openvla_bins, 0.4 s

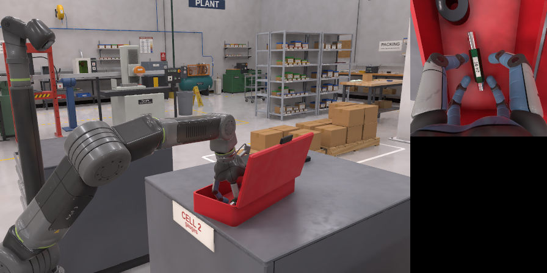R 99 186 1043, 25 85 46, 7 46 -89, 55, tips 0 -36 147, 36 0 147, 0 36 146, -35 0 146. Camera 448, -2 -97 -23

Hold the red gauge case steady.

130 93 119 129 129 126 103 128 126 128 131 128 128 129 128 128 127 127 128
